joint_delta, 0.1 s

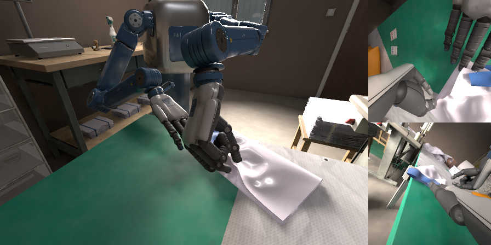R joints 15 34 -23 124 29 -75 13, 660 -191 667, 16 0 -99, 89 44 14, 42, tips 79 147 106, 38 203 137, 6 218 145, -25 206 139, -57 174 121. L joints 82 -7 -82 47 58 -74 -37, 920 -130 774, 38 57 -73, -22 82 52, 3, tips 21 -49 177, 22 -84 178, 9 -62 106, -14 -58 93, -31 -55 84. Torso joints 188. Camera 1182 -333 1062, -83 27 -49, 31 95 0

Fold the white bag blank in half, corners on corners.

R500500500500500500500499t500500500i500499501m500500500r500500500l500500500 L490574512611509554553501t500500500i499500500m500500500l500500500
